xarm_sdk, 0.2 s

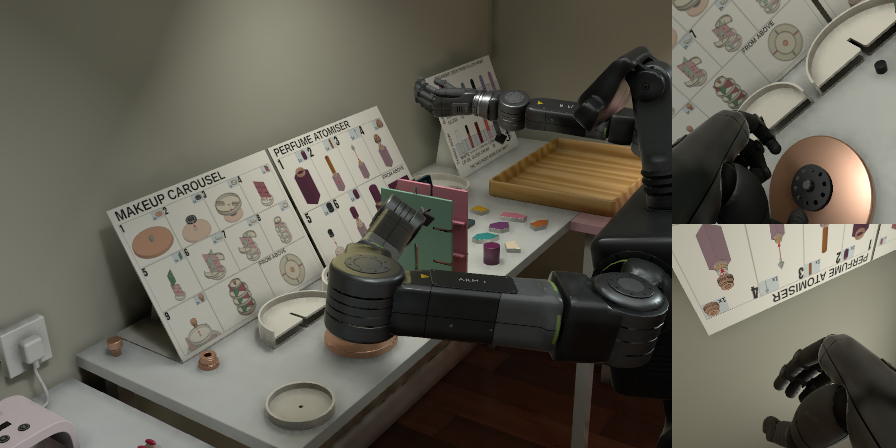R 725 -502 1116, 79 -47 40, 59 75 -30, 27, tips 15 26 124, 21 68 125, 4 68 126, -12 69 122, -28 71 109. L 560 92 849, 0 0 -100, -99 14 0, 39, tips 15 -9 115, 15 -84 117, 6 -43 74, -10 -40 66, -21 -39 60. Base. Camera -147 1146 1524, 54 -76 -37, -83 -56 -6
right.set_servo_cartesian([725.1, -501.6, 1116.1, -36.5, 60.3, -71.0])
right.set_gripper_position(242)
right.move_thumb(15.2, 25.7, 124.5)
right.move_index(21.0, 67.8, 125.4)
right.move_middle(4.1, 68.0, 125.6)
right.move_ring(-12.4, 68.6, 121.7)
right.move_little(-27.7, 70.7, 109.2)
left.set_servo_cartesian([559.9, 92.0, 848.7, -179.8, 0.1, -98.0])
left.set_gripper_position(349)
left.move_thumb(15.1, -9.4, 115.5)
left.move_index(14.7, -84.3, 116.7)
left.move_middle(6.2, -43.2, 74.3)
left.move_ring(-9.9, -40.2, 65.6)
left.move_little(-21.5, -38.9, 59.5)
base.move(0.0, 0.0, 0.0)

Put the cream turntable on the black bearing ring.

right.set_servo_cartesian([728.6, -551.4, 1079.3, 68.3, 83.3, 24.3])
right.set_gripper_position(241)
right.move_thumb(14.6, 26.0, 124.9)
right.move_index(20.9, 68.0, 125.5)
right.move_middle(4.1, 68.2, 125.7)
right.move_little(-27.5, 70.8, 109.2)
left.set_servo_cartesian([559.9, 92.0, 848.5, -179.8, 0.1, -98.0])
left.set_gripper_position(347)
left.move_thumb(15.0, -9.3, 115.5)
left.move_index(14.8, -84.5, 116.2)
left.move_middle(6.3, -43.3, 73.6)
left.move_ring(-9.9, -40.2, 65.2)
left.move_little(-21.3, -38.9, 59.5)
